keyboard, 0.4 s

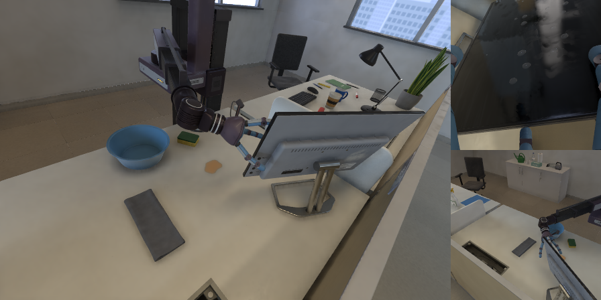R 181 369 514, 97 25 -4, 6 -38 -92, 142, tips 0 -82 147, 71 41 147, -71 41 147. Camera 653, 9 63 77, 99 -14 0

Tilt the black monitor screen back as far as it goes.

> a5 f4 s15 q4 j1
